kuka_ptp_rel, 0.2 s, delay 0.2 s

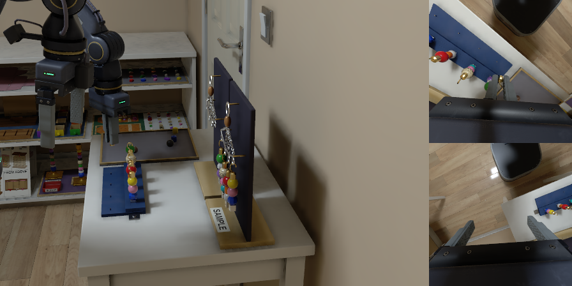R joints 1 7 -4 99 -19 80 18, 376 -312 268, -11 2 -99, 30 95 -2, 110. L joints -28 41 -9 102 -18 45 67, 442 68 94, 0 1 -100, -55 84 1, 11. Torso joints 516. Base. Camera 486 -1196 594, 15 91 -38, 99 -16 0

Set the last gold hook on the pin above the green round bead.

R: PTP_REL {A1 -0.02, A2 -0.05, A3 0.01, A4 -0.02, A5 0.00, A6 0.07, A7 0.01}
L: PTP_REL {A1 3.58, A2 1.06, A3 4.57, A4 -3.42, A5 -2.96, A6 3.04, A7 -17.89}
L: GRIP(0.0)
